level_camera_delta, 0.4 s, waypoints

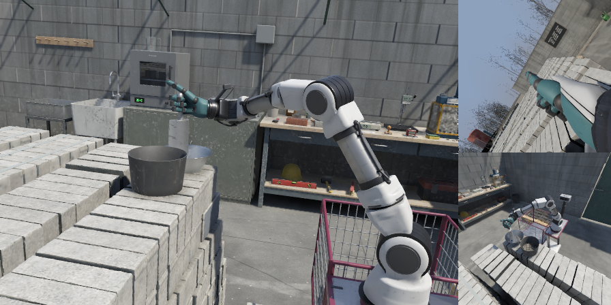R -178 150 1140, -58 -10 -81, -82 -1 58, 0, tips 70 93 80, 22 41 62, 6 39 53, -12 41 47. Camera 1481, 2 26 97, 100 -7 0

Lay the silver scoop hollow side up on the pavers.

R497521503500500499500t494503500i500502497m500503501r500502500
